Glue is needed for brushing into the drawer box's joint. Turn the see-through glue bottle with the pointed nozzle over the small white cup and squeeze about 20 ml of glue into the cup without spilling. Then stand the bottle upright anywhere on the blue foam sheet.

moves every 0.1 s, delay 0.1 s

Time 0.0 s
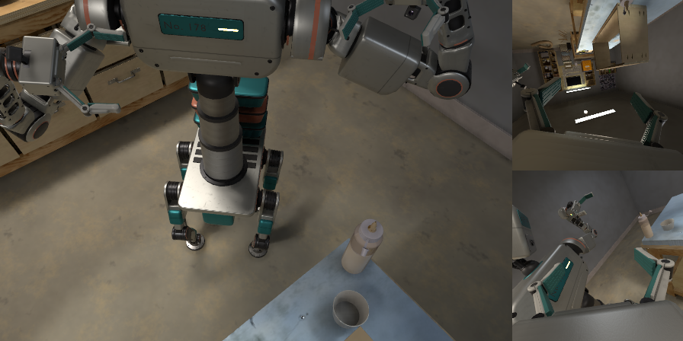C554 R434632404599514508501541409144e346697431 L557607400448525418575466443144e627667443

hold
L501505496500501501500
L503513491501502502500
L505525482502505503500
L508535475503507504500
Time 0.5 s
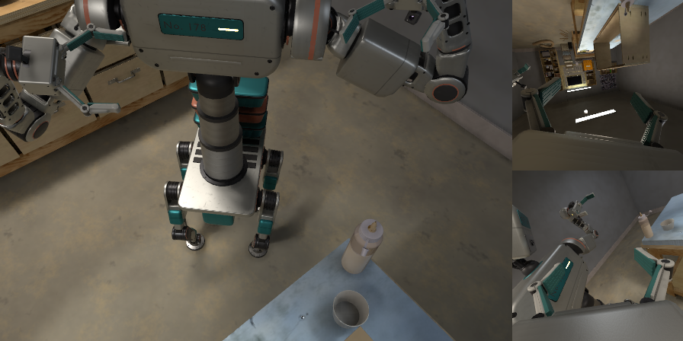C554 R434632404599514508501541409144e346697431 L558613396444524421573469439144e624674441

L509543469504509505500
L511548465505509506500
L511550464505509506500
L511551464505509506500
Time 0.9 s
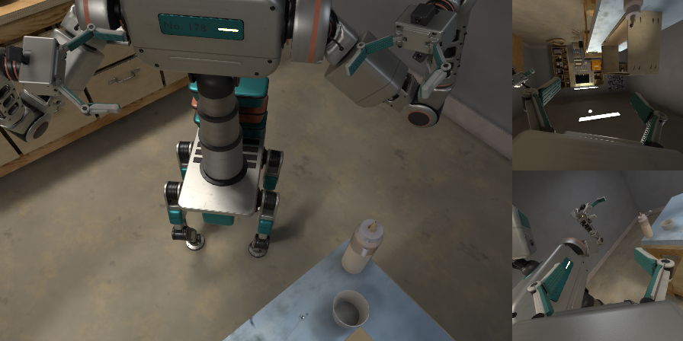C554 R434632404599514508501541409144e346697431 L562630383433524429567478429144e614695440

L511552464505509505500e474542510
L511552464505509505500
L511551464505509506500
L511551464505509506500
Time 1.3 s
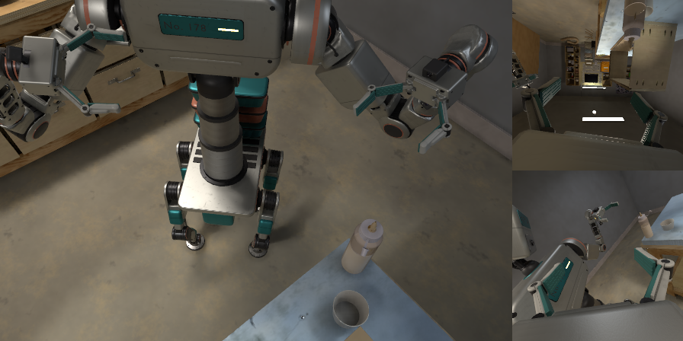C554 R434632404599514508501541409144e346697431 L565646372424523439560486421144e605709444

L512551464504509506500e488515506
L512551464504509506500e491509502
L511550464505509506500e494504498
L511550464505508505500e498499494
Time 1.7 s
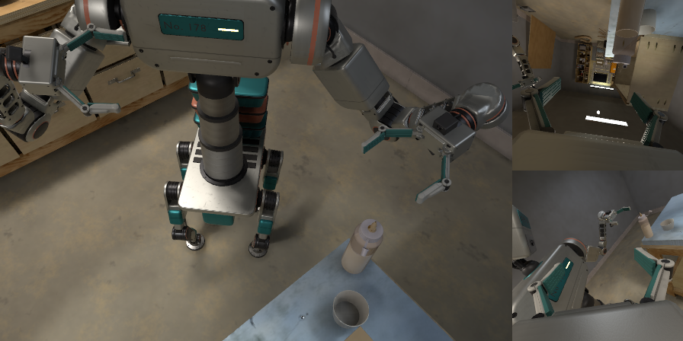C554 R434632404599514508501541409144e346697431 L569664359416519450550495414144e602713445

L510546468504507504500e500497492
L509540472
L507530478501501501500
L506522483
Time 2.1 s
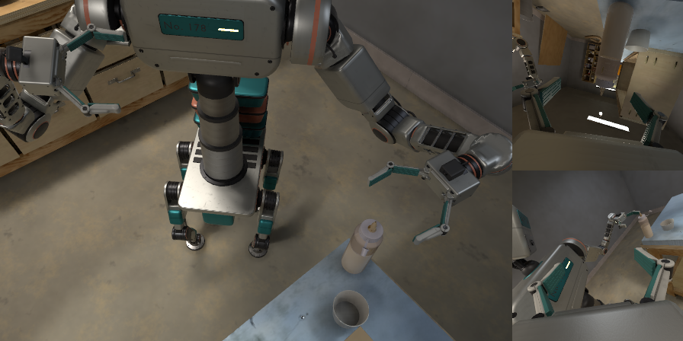C554 R434632404599514508501541409144e346697431 L573679348411517457544500410144e602712443

L504514490
L502507495
hold
hold
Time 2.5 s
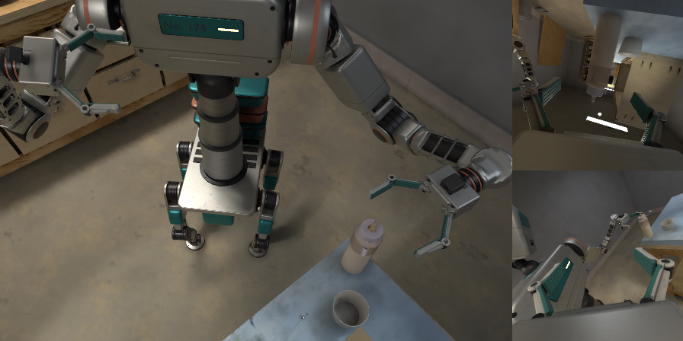C554 R434632404599514508501541409144e346697431 L574683345412517456544500410144e602712442

L499502499500500500478
L496510497
L491521495500500500466
L483534491e485514501
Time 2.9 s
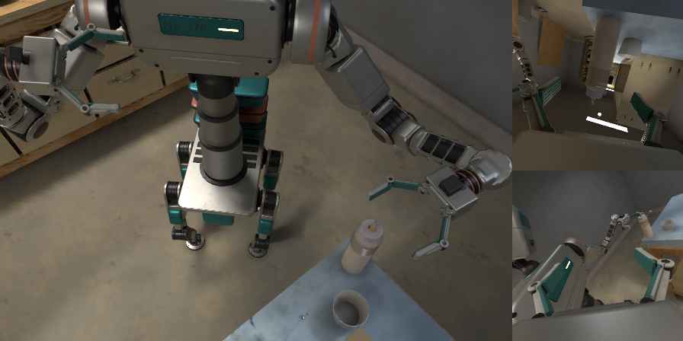C554 R434632404599514508501541409144e346697431 L572686344412517456544500410131e601713442

L476541487501500500467e480517499
L472538485e478516496
L472528485500500500487e481512494
L476515488e485508494
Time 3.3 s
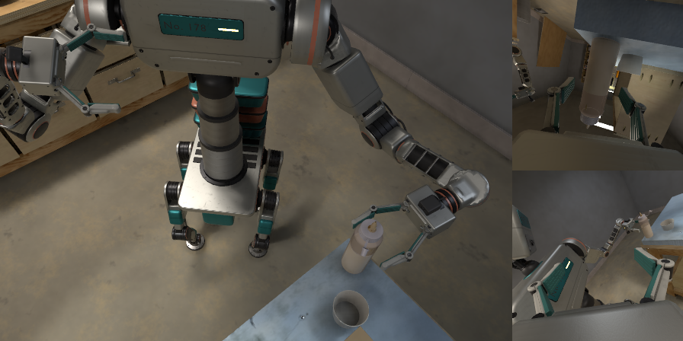C554 R434632404599514508501541409144e346697431 L563699339412517457544500410087e593718442

L482507491e490505494
L490502495e494503496
L495501498
hold
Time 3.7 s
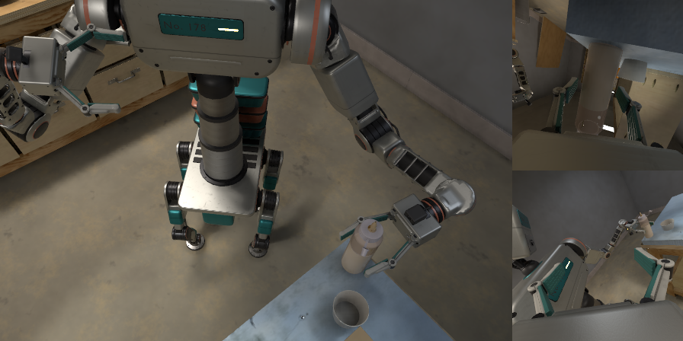C554 R434632404599514508501541409144e346697431 L558701337412517457544500410086e590720440

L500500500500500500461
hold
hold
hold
